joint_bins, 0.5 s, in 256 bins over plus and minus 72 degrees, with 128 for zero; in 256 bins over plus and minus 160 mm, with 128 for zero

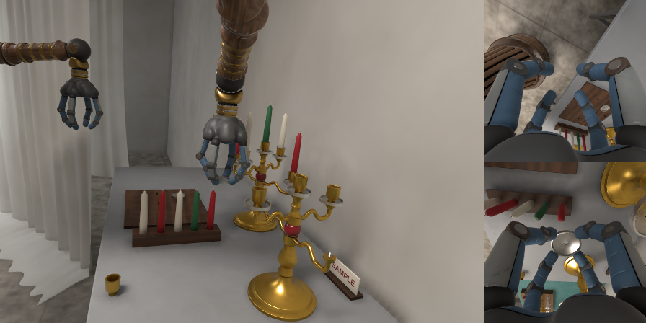R joints 54 89 -113 104 83 -68 116, 649 -313 212, 0 0 -100, 42 -91 0, 49, tips 0 -33 178, 35 0 178, 0 36 178, -33 1 178. L joints 84 66 -100 132 66 -98 -83, 471 360 259, 0 0 -100, 66 75 0, 59, tips 0 40 179, 39 0 179, 0 -39 179, -39 0 179. Torso joints 465. Camera 93 -936 468, 69 68 -24, 71 -69 11

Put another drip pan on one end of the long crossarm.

141 130 130 116 136 128 101 44 128 128 128 128 128 128 128 128 128 128 128 128 128 128 127 128 127 128 128 77 128 128 128 128 128 128 128 128 128 128 128 128 131
